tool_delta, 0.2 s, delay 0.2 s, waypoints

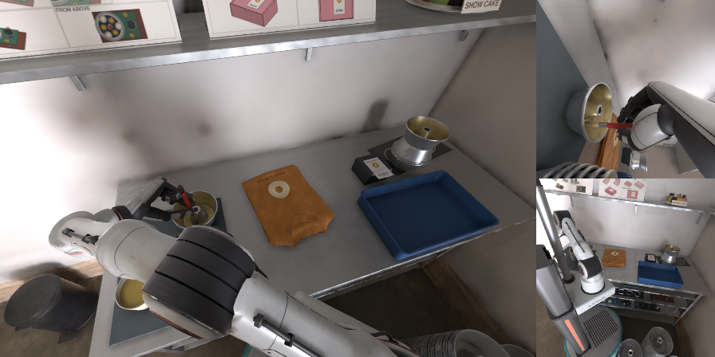R -269 627 400, 72 66 20, -17 -11 98, 7, tips 20 51 176, 33 79 177, 9 79 180, -14 61 79, -31 59 72. Base. Head 26 50. Camera 1645, 0 77 64, 100 0 0

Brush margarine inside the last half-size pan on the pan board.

R500522529500500499493t504516495i498488495m500494497r499500500l501499501 B500500500 E498499
